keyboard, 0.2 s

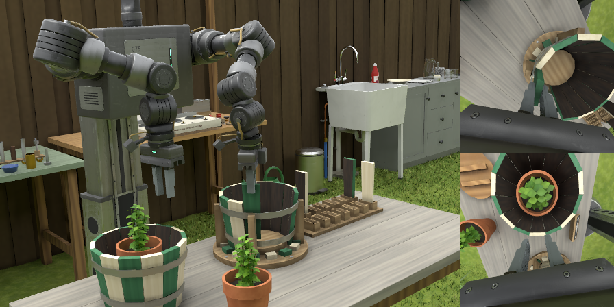R -183 407 1418, 1 100 0, -76 1 66, 30. L 41 452 1575, 2 99 12, 21 -13 97, 11. Base. Camera 684, -1 22 98, 100 4 0

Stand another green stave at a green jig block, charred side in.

L> f23 x11
